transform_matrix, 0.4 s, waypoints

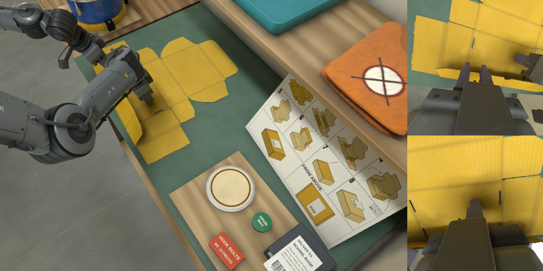R 455 -34 817, 21 1 -98, 0 -100 -1, 0. L 406 115 875, 39 -8 -92, -2 -100 8, 26. Base. Camera 264 -652 1638, 28 41 -87, 83 -56 -1
right matrix: 0.977 0.000 0.214 0.455 -0.001 -1.000 0.006 -0.034 0.214 -0.006 -0.977 0.817; gripper: 0.000
left matrix: 0.919 -0.020 0.393 0.406 0.014 -0.996 -0.084 0.115 0.394 0.082 -0.916 0.875; gripper: 0.026
base: 0.000 0.000 0.000

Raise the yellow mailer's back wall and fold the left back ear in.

right matrix: 0.978 0.002 0.209 0.451 0.002 -1.000 0.001 -0.038 0.209 0.000 -0.978 0.808
left matrix: 0.987 0.005 0.163 0.471 0.019 -0.996 -0.082 0.160 0.162 0.084 -0.983 0.870; gripper: 0.061
